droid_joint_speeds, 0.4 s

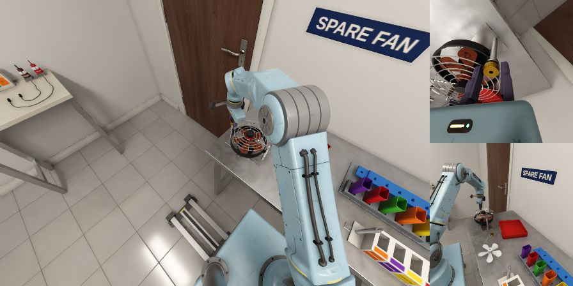R joints -56 46 -3 74 -17 71 63, 415 507 130, 0 0 -100, 49 87 0, 32. Torso joints 485. Camera -7 233 661, 42 38 -83, 67 -74 0

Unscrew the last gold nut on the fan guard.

[-0.19, 0.01, -0.43, 0.04, 0.37, 0.01, 1.61, 0.55, 0.000]
